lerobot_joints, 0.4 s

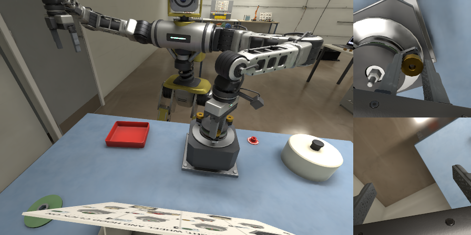R joints 131 80 -103 103 -76 115 -151, 350 -420 331, 0 0 -100, 7 100 0, 110. L joints 97 57 -97 101 94 -87 -67, 451 274 169, 0 -1 -100, 94 -35 1, 29. Torso joints 396. Base. Camera 870 303 498, -76 -30 -57, -38 92 2
{"right_j1.pos": 130.9, "right_j2.pos": 80.0, "right_j3.pos": -102.8, "right_j4.pos": 102.7, "right_j5.pos": -76.5, "right_j6.pos": 114.9, "right_j7.pos": -150.9, "right_grip.pos": 100, "left_j1.pos": 96.5, "left_j2.pos": 56.8, "left_j3.pos": -97.3, "left_j4.pos": 100.7, "left_j5.pos": 93.5, "left_j6.pos": -87.1, "left_j7.pos": -66.8, "left_grip.pos": 26, "t1.pos": 396.5, "forward.pos": 0.0, "left.pos": 0.0, "turn_left.pos": 0.0}

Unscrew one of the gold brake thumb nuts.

{"right_j1.pos": 130.9, "right_j2.pos": 79.9, "right_j3.pos": -102.8, "right_j4.pos": 102.7, "right_j5.pos": -76.4, "right_j6.pos": 115.0, "right_j7.pos": -150.8, "right_grip.pos": 100, "left_j1.pos": 97.2, "left_j2.pos": 56.6, "left_j3.pos": -98.2, "left_j4.pos": 100.4, "left_j5.pos": 93.8, "left_j6.pos": -87.1, "left_j7.pos": -11.2, "left_grip.pos": 17, "t1.pos": 396.5, "forward.pos": -0.2, "left.pos": 0.0, "turn_left.pos": 0.0}
